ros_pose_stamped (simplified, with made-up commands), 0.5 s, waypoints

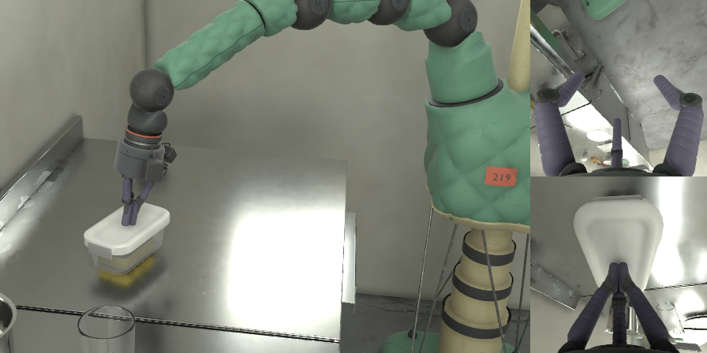R 500 -763 896, 14 -16 -98, -17 97 -19, 2. L 493 -46 1141, 0 0 -100, 0 100 0, 102. Camera 1678 -404 1557, -90 -9 -42, -12 99 4
right_pose: {position: {x: 0.5001, y: -0.7631, z: 0.8958}, orientation: {x: -0.089, y: 0.990, z: -0.089, w: 0.060}}
right_gripper: {position: 0.0019}
left_pose: {position: {x: 0.4929, y: -0.0461, z: 1.1415}, orientation: {x: 0.000, y: -1.000, z: 0.000, w: 0.001}}
left_gripper: {position: 0.1020}

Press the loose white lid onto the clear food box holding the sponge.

right_pose: {position: {x: 0.4409, y: -0.7421, z: 0.9131}, orientation: {x: -0.093, y: 0.989, z: -0.063, w: 0.099}}
right_gripper: {position: 0.0313}
left_pose: {position: {x: 0.4925, y: -0.0472, z: 1.1421}, orientation: {x: 0.000, y: -1.000, z: -0.002, w: 0.001}}
